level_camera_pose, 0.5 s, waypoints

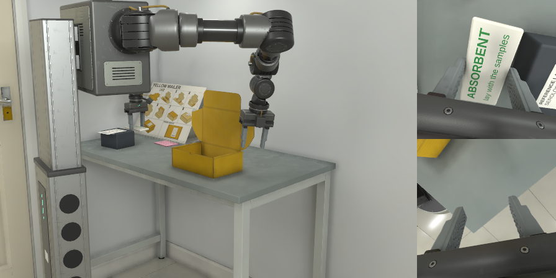R 155 378 1681, -12 98 13, 97 8 24, 60. L -352 443 2374, 0 100 1, -70 1 -72, 57. Base. Camera 525, 0 21 98, 100 0 0
R539595670488598513597508524060 L412611844500600501430501428057 B500500500

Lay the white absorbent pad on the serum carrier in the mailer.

L436600800500600500430500429052
